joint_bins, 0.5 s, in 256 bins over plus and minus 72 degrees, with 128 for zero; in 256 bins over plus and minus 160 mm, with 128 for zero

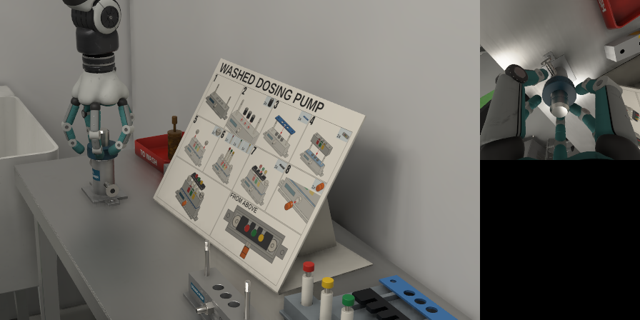R joints -23 27 119 0 33 106, 481 178 103, 1 0 -100, 12 -99 0, 62, tips 0 -44 147, 34 9 141, 3 35 142, -21 31 147, -40 -14 147. Torso joints 759. Camera 63 -1237 621, 42 84 -35, 90 -44 2

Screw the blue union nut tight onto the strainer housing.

128 101 141 128 124 131 163 128 118 128 140 114 131 145 135 130 121 137 129 119 126 128 128
